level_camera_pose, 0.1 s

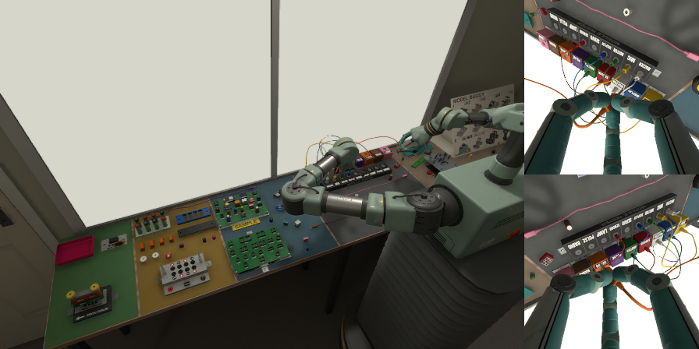R 618 885 1138, -48 83 26, -77 -55 34, 4, tips 0 -8 144, 11 3 145, -11 4 145. L 338 885 1031, 21 79 58, -29 61 -74, 5, tips 0 9 144, 11 -4 145, -11 -4 145. Base. Camera 1099, -1 67 74, 100 2 0
R654721535452583526423445534004t500500500i500500500m500500500 L584721508521579558471561426005t500500500i500500500m500500500 B500500500

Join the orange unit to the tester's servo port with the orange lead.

R655721535452584527424445534003i479498488m521497488 L585721508520579558471561426003t501500500i479503488m521504488
